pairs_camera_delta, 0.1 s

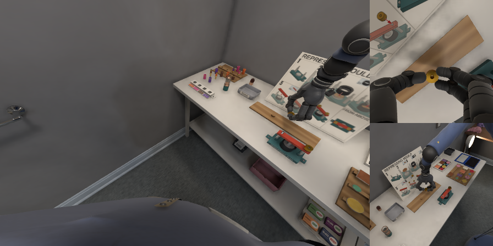R 551 -45 642, 0 63 78, -14 77 -62, 18, tips 0 -22 158, 15 19 160, -15 18 160. Base. Camera 545, -1 -63 -77

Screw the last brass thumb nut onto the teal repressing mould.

position x=-13 y=-4 z=-33 rotation rx=-0.1 ry=-13.9 rz=-17.7 grip=-15 thumb thumb_x=+0 thumb_y=+5 thumb_z=-2 index index_x=+0 index_y=-6 index_z=-3 middle middle_x=+0 middle_y=-4 middle_z=-1 | base forward=+0 left=+0 turn_left=+0.0
